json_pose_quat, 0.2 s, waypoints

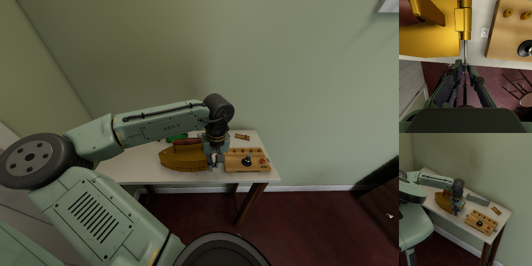R 543 94 86, 1 -2 -100, 47 -88 2, 14. Base. Camera 234 31 520, 70 28 -66, 37 -93 0
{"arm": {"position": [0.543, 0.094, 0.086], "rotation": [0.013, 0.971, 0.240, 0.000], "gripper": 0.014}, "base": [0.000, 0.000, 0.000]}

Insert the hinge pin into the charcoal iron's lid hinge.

{"arm": {"position": [0.549, 0.094, 0.087], "rotation": [-0.065, 0.969, 0.240, -0.015], "gripper": 0.007}, "base": [0.001, 0.000, 0.000]}
